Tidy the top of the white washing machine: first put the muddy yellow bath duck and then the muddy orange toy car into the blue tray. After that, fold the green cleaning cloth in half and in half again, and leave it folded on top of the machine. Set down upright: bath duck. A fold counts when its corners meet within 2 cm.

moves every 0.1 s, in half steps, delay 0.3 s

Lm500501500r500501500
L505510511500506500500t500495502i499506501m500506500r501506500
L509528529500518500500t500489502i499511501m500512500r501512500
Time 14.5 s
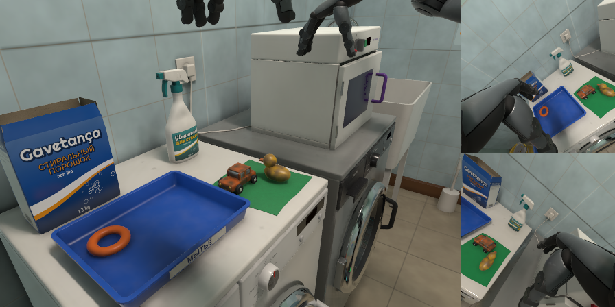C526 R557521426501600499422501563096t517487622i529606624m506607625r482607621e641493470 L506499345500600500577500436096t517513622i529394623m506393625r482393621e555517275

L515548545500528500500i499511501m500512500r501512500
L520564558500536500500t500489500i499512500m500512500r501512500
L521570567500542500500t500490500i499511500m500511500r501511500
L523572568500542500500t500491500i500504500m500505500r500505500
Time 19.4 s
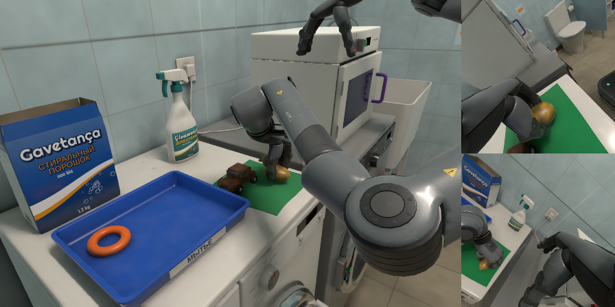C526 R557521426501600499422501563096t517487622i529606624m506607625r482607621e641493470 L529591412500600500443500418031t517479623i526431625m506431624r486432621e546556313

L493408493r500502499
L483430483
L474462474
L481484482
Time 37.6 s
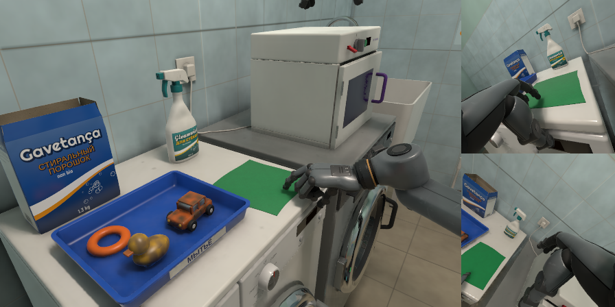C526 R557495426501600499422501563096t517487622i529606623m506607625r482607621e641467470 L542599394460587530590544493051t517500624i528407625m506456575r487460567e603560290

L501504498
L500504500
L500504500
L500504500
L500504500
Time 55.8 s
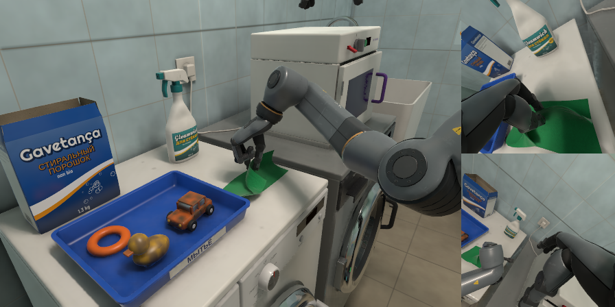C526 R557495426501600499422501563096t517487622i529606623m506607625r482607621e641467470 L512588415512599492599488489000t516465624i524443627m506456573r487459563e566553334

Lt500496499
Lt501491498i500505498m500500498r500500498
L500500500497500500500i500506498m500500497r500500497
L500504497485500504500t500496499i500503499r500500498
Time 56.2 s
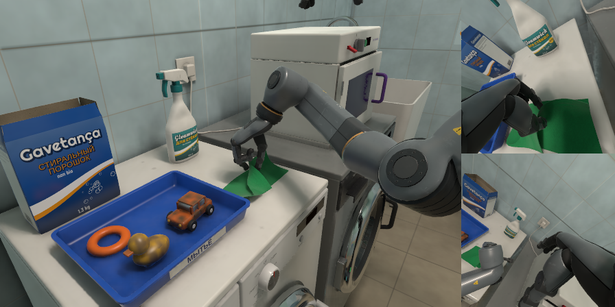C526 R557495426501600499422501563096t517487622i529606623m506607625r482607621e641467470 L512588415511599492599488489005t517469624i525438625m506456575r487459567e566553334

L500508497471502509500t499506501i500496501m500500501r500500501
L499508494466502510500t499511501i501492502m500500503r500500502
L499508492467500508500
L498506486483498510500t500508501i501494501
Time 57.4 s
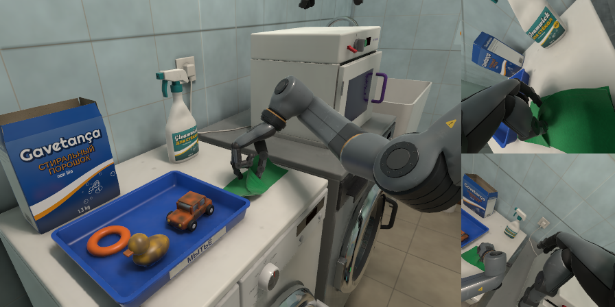C526 R557495426501600499422501563096t517487622i529606623m506607625r482607621e641467470 L510591408498596473600501496016t517476623i526431625m506456575r487459566e565552335

L498500496502498501500
hold
hold
hold
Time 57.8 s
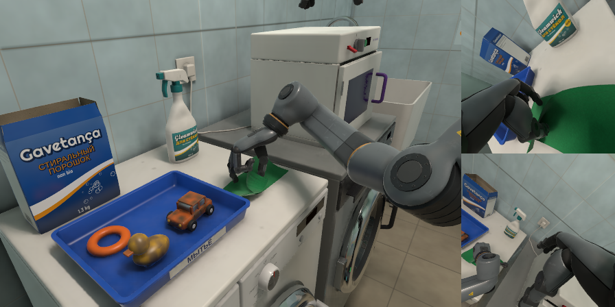C526 R557495426501600499422501563096t517487622i529606623m506607625r482607621e641467470 L508592405493597478600507500023t517481623i526426625m506456575r487459566e567554330

L488494496495502504500
L476488492489502509500e482486502
L470486491490504510500e480484498
L467488491493504510500
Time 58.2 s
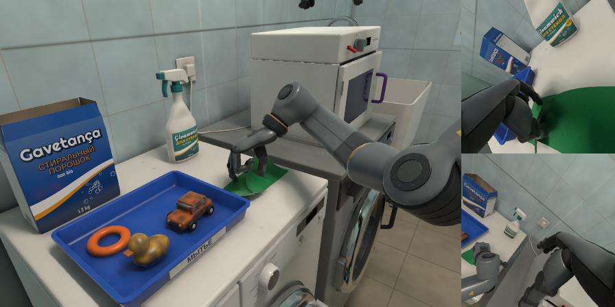C526 R557495426501600499422501563096t517487622i529606623m506607625r482607621e641467470 L508592405493597478600507501023t517481623i526426625m506456575r487459566e567554330

L466492495500506510500
L464494499509508509500
L464496499513508507500
L464498502514508508500
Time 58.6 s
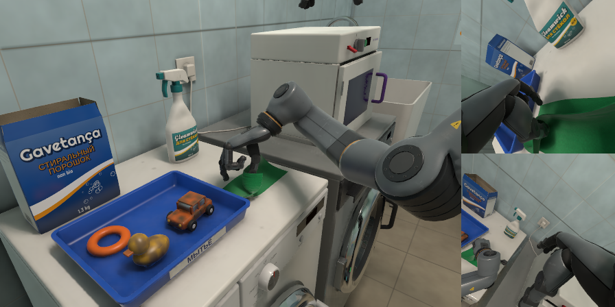C526 R557495426501600499422501563096t517487622i529606623m506607625r482607621e641467470 L502589403486595472599514498023t517481623i526426625m506456575r487459566e563551330

L466500500514506508500
L471500499513506507500
L484500501
hold
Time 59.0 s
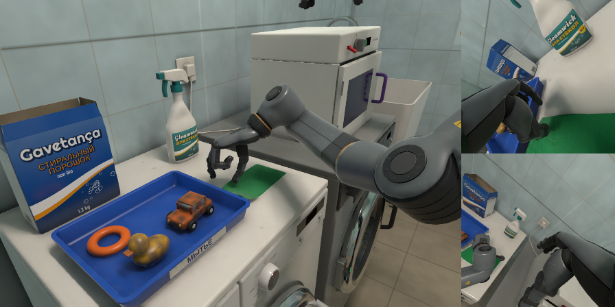C526 R557495426501600499422501563096t517487622i529606623m506607625r482607621e641467470 L494588403479596480598520493023t517481623i526426625m506456575r487459566e562550327

hold
hold
L500500500
L503498500t500503500i500497500
L517484497503494500500t500508500i501492500
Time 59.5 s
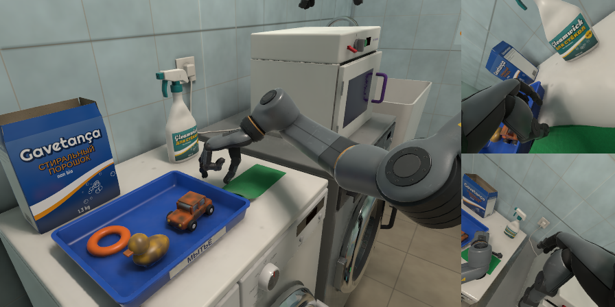C526 R557495426501600499422501563096t517487622i529606623m506607625r482607621e641467470 L490588404476596486597523492023t517481623i526426625m506456575r487459566e561550325

L531470495504484498500
L539476494508464496500
L540490492511446495500e517512544
L537498492512440494500
L535498493513438492500
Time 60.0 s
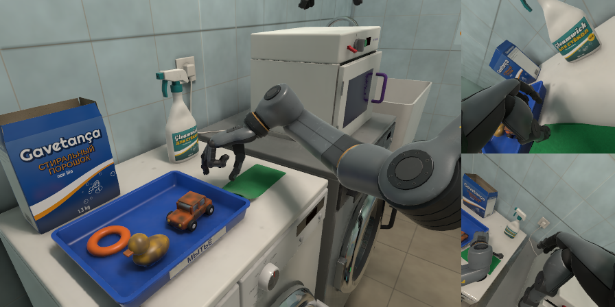C526 R557495426501600499422501563096t517487622i529606623m506607625r482607621e641467470 L493585403477596487597522498032t517487623i527420625m506456575r487459566e562551325

L536500491513436492500
L537500490512436494500
L536496491513436495500e549510569
L536498491513438495500e584512592
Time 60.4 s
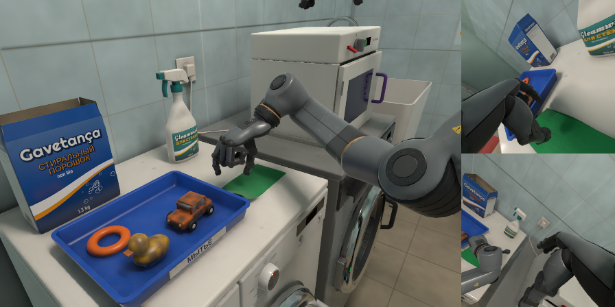C526 R557495426501600499422501563096t517487622i529606623m506607625r482607621e641467470 L502584401489599489588515546035t517489623i527418625m506456575r487459566e568554338

L536510491510444493500e590502594
L533518492507454493500e568492573
L521528495504472495500e533494533
L508538496501488498500e504502501
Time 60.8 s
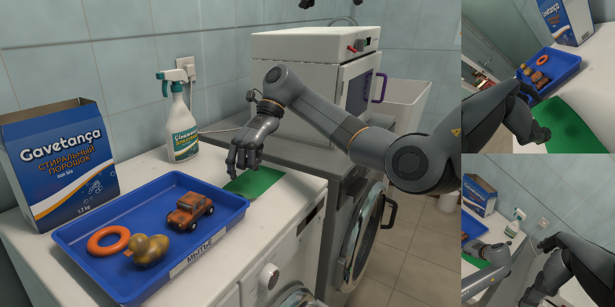C526 R557495426501600499422501563096t517487622i529606623m506607625r482607621e641467470 L509583400496600497562505578035t517489623i527418625m506456575r487459566e579556350

L500540497e492506484
L500536500e488504482
L502522501
hold
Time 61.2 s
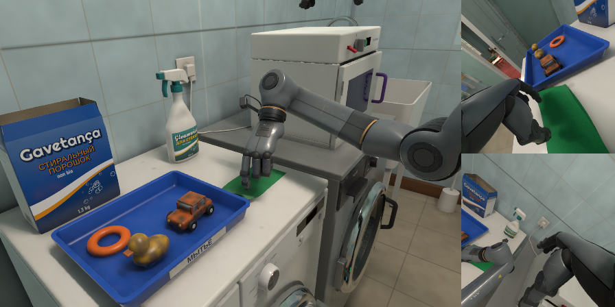C526 R557495426501600499422501563096t517487622i529606623m506607625r482607621e641467470 L514589399500600500542500591035t517489623i527418625m506456575r487459566e587555359

hold
hold
Lt500502500i500499500
L500502500
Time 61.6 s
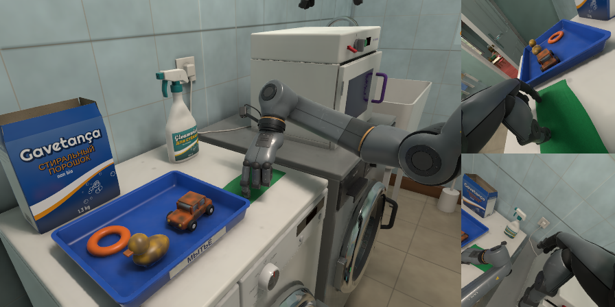C526 R557495426501600499422501563096t517487622i529606623m506607625r482607621e641467470 L514594398500600500542500591035t517489623i527418625m506456575r487459566e586555356

L500506500
L500508500i500499500
L500508500i500498500
hold
